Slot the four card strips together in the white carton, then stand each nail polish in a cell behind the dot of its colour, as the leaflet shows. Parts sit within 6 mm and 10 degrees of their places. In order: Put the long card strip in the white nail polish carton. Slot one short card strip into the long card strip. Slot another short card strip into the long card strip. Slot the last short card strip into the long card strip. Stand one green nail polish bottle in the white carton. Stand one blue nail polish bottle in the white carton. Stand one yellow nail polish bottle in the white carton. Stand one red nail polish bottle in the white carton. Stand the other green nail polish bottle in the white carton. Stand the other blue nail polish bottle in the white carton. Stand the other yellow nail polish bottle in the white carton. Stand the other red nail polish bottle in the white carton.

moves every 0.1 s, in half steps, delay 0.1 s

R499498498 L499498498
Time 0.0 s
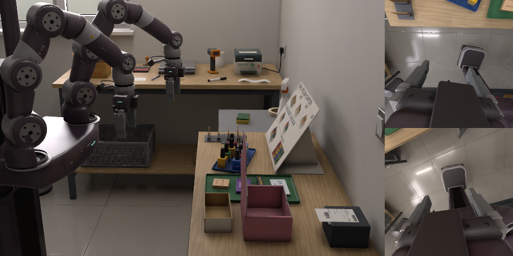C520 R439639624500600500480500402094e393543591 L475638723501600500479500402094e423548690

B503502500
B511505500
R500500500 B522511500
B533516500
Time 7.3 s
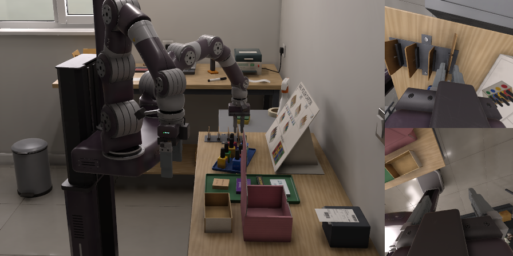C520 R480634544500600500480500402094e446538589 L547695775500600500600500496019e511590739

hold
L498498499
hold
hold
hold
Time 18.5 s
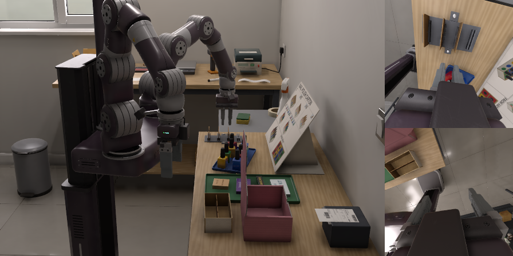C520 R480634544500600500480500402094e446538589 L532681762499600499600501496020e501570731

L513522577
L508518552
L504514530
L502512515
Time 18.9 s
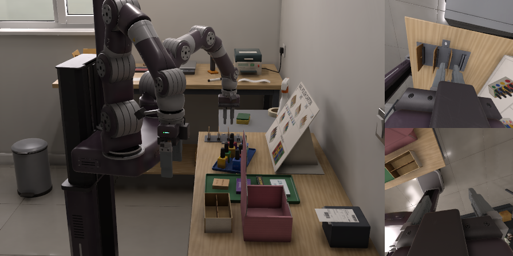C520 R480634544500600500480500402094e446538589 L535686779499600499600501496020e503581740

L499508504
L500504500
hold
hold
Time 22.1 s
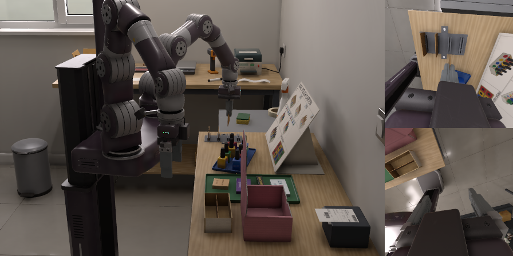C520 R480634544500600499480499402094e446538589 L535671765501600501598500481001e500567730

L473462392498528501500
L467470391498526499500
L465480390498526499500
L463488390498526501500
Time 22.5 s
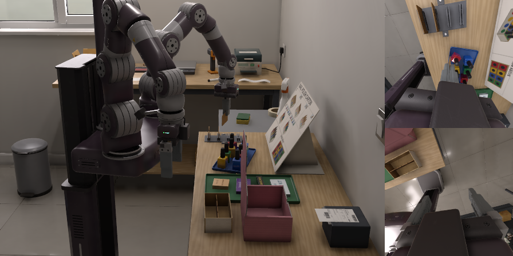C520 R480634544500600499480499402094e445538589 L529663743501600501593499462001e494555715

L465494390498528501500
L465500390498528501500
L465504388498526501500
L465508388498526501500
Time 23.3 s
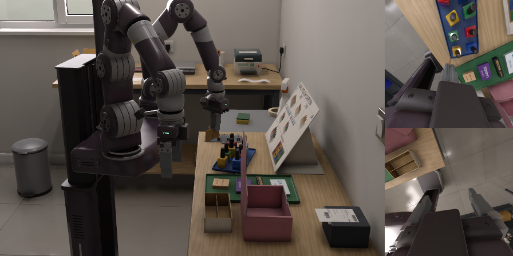C520 R480634544500600500480500402094e445538589 L517665696501600501571500430001e483547692

L484516387496528501500
L486516388496528501500
L488516388498526501500
L493516388498526499500
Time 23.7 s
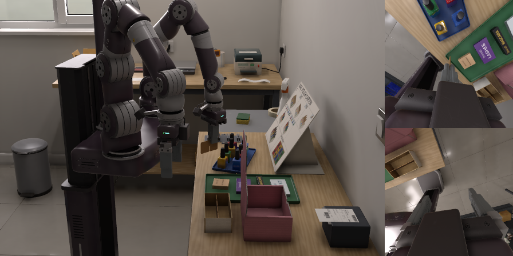C520 R480634544500600500480500402094e445539589 L514669672500600501556501417001e486548681

L497516387496526499500
L500516384496526501500
L502514384496528501500
L502514384496528501500
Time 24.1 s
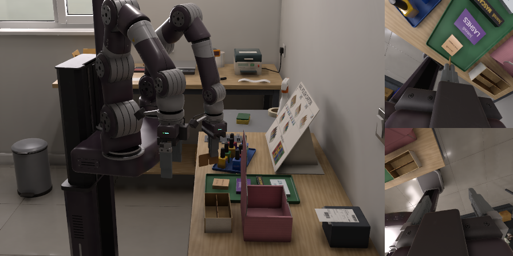C520 R480634544500600500480500402094e445539589 L513673645500600501537501407001e489553664

L506512385496526501500
L508512386498526501500
L510512386498528499500
L514512387498526499500
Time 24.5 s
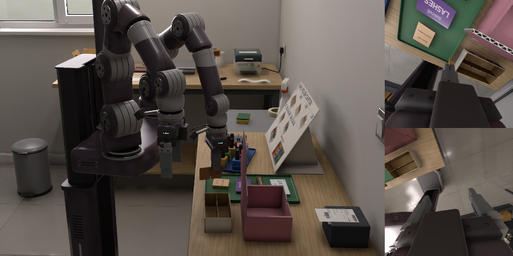C520 R480635544500600500480500402094e445539589 L514675624500600501521501402001e490557653

L514512392498524501500
L514510400496524501500
L512508420496520499500
L511508441498512499500
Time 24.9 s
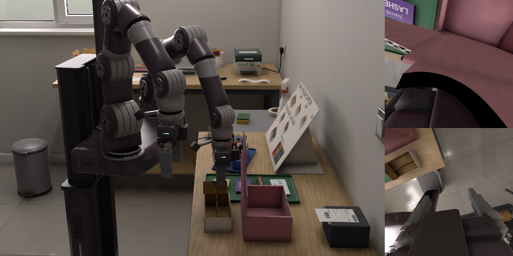C520 R480635543500600500480500402094e445539589 L518678600500600501502501400001e492568639

L506510464498506499500
L503512482
L502510494498502499500
L500506500
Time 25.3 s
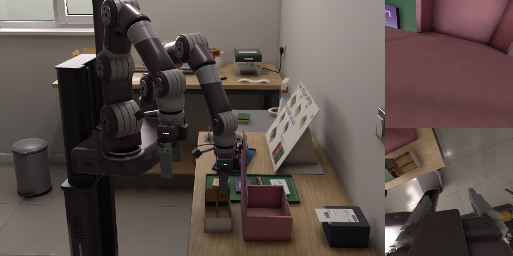C520 R480635543500600500480500402094e445539589 L519680595500600500499500400001e493571635

hold
hold
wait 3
L499500504
L498500506
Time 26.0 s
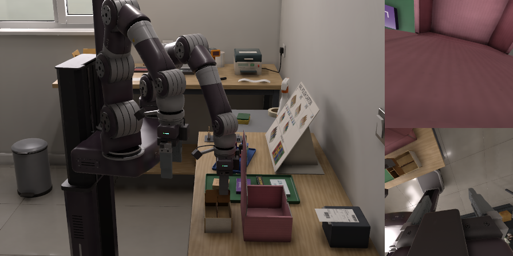C520 R480635543500600500480500402094e445539589 L519681595500600500498500400001e493572635

hold
hold
hold
L499508502
L499518502
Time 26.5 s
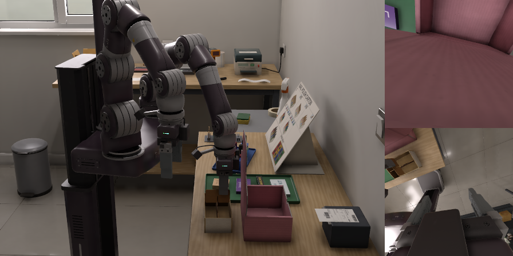C520 R480635543500600500480500402094e445539589 L519681596500600500499500400001e494572635

L499530502
L499538502
L499544502498498499500
L498546501
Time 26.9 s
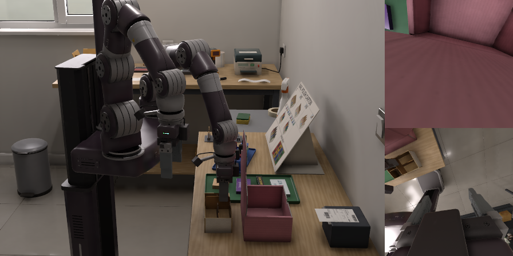C520 R480635543500600500480500402094e445539589 L519689595500600500499500400001e495577633

L498538501
L499528502
L499516502
hold
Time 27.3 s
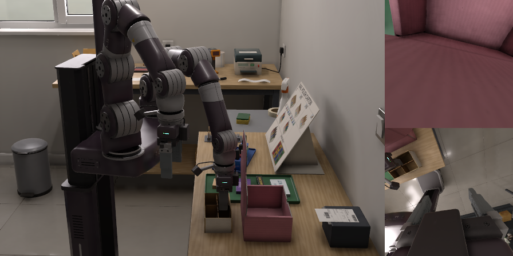C520 R480635543500600500480500402094e445539589 L519695595500600500499500400001e496582631

hold
hold
L499500502500500500519
hold
hold
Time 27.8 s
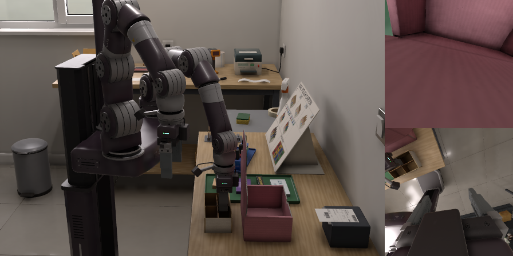C520 R480635543500600500480500402094e445539589 L519695595500600500499500400001e497582631

L499498502499500498500
L499492502
L498472506
L495452517500496500500
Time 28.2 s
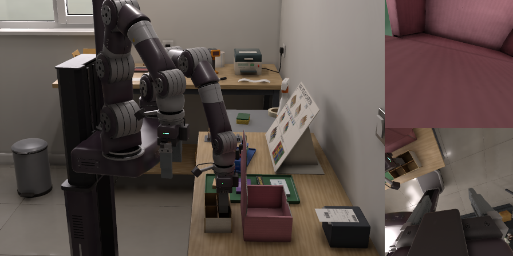C520 R480635543500600500480500402094e445539589 L519695595501600499499499400020e496581631

L486454554500486500500
L480466590500478500500
L475476609500474500500
L473480615502474501500
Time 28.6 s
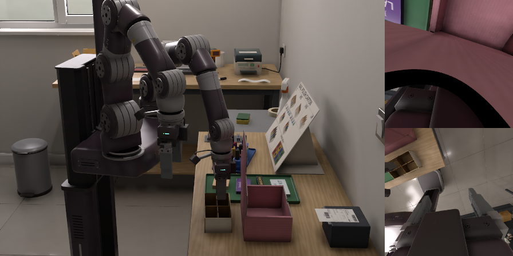C520 R480635543500600500480500402094e445539589 L517687605501600499508499400020e494571638

L474480613501474502500
L476480612501472502500
L478478614502472501500
L480476615502472501500
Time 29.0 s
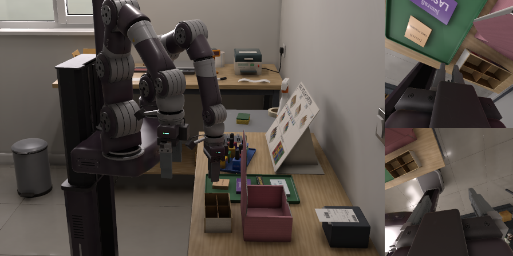C520 R480635543500600500480500402094e445539589 L512683629500600498527498404020e493562651

L485474612502474501500
L488474613502474501500
L499474612502472501500
L507476612502472501500
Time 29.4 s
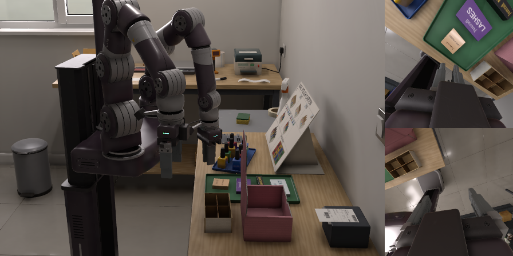C520 R480635544500600500480500402094e445539589 L509678652501600498545498411020e490554666

L516482613502472501500
L521490614504472501500
L524496613504472501500
L524500613504474501500
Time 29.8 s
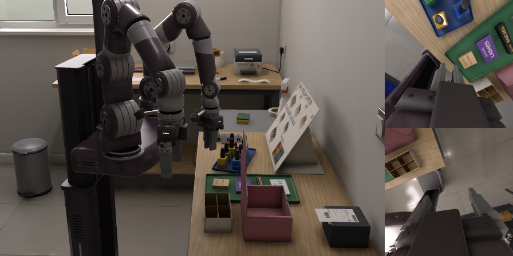C520 R480634544500600500480500402094e445539589 L512674676500600498563498422020e490550682

L523504615502474499500
L521508616502472499500
L519510616504472501500
L517510615504474501500
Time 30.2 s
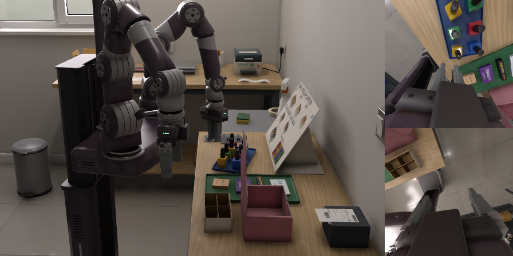C520 R480634544500600500480500402094e445539589 L517675699501600498577498436020e493552695

L515512615504474501500
L515512615504472499500
L513514614504472499500
L511514615502474501500
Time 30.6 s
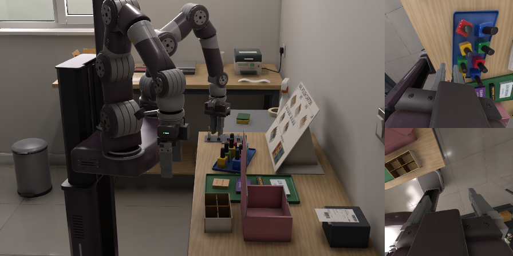C520 R480634544500600500480500402094e445539589 L520677723500600499588499452020e495556709

L510514617502474501500
L511516615502472501500
L509516615504472501500
L507516614504474501500
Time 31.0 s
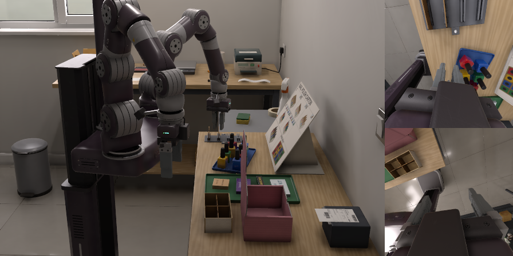C520 R480634544500600500480500402094e445539589 L522680747500600498595499470020e497563724

L506516610502474499500
L504518603502476499500
L502516586502480501500
L502514567504486501500
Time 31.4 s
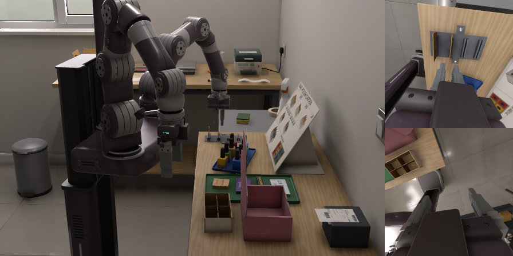C520 R480634544500600500480500402094e445539589 L524684770500600499599500489020e497572736

L502512544504492499500
L500510523502496499500
L500508508
L499506502
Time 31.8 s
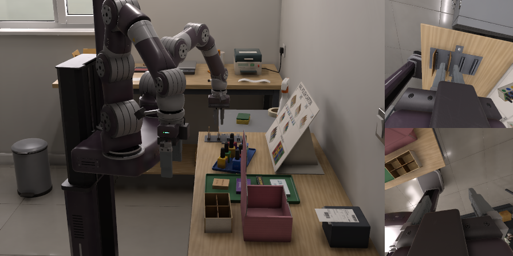C520 R480634544500600500480500402094e445539589 L524687781500600500600500496020e497578742

hold
hold
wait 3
L499498496
L500498494
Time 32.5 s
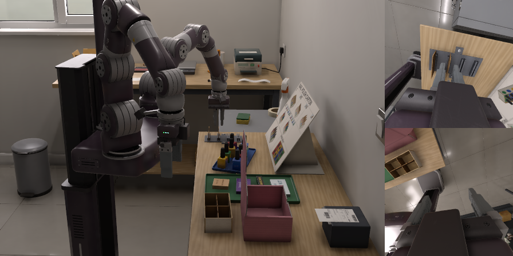C520 R480634544500600500480500402094e445539589 L524688781500600500600500496020e497579742

hold
hold
hold
L500518500
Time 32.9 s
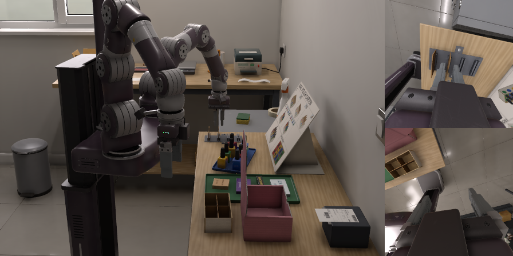C520 R480634544500600500480500402094e445539589 L524688780500600500600500496020e497579742

L502536501
L500536500
L500522500
hold
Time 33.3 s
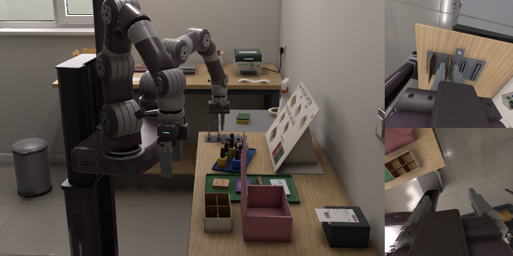C520 R480634544500600500480500402094e445539589 L524694781500600500600500496020e499583744

L499500498
hold
L499498498500500500480
hold
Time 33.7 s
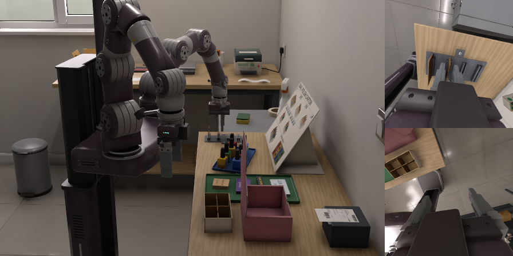C520 R480634544500600500480500402094e445539589 L524695781500600500600500496019e499584744

hold
hold
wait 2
L499470498
L499442496
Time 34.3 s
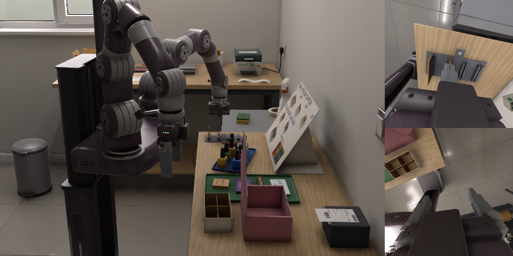C520 R480634544500600500480500402094e445539589 L524695781500600500600500496001e499584744

L496428476500506500500
L493430452500512500500
L489448424500518500500
L485468400499522502500
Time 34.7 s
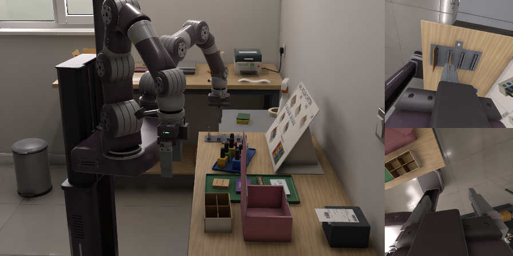C520 R480634544500600499480499402094e445539589 L524682776500600500600500492001e496573738

L484480389499524502500
L482482389498524499500
L482484389498526499500
L480484388498526501500
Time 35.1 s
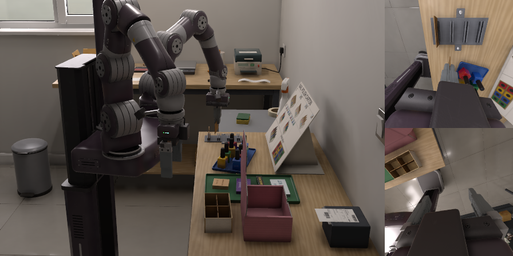C520 R480634544500600499480499402094e445539589 L520677751500600501596500473001e494560722

L480484388498526501500
L480484388498526499500
L480484388498524499500
L480484388498524501500
